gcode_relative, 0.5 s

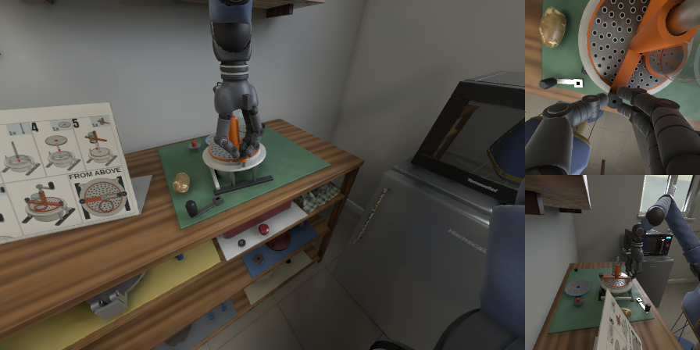R 579 -45 144, 0 1 -100, 51 -86 -1, 13, tips 0 -18 175, 15 16 177, -15 19 177. Base. Camera 140 -21 387, 78 -15 -61, -20 -98 0

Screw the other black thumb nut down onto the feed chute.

G91 G1 X2.3 Y-1.4 Z-0.2 A-0.2 B0.5 C-53.1 S0.0
M100 (thumb) 0.0 1.0 -0.1
M100 (middle) 0.0 -1.2 0.0
